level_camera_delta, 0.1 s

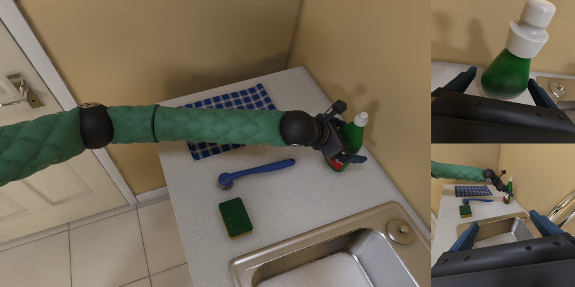R 210 507 -43, 18 28 94, 92 -39 -6, 110. L 358 650 444, 85 50 17, 19 0 -98, 110. Camera 758, -1 83 56, 100 2 0

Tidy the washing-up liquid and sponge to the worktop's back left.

R501500499500500500500 L500500500500500500460
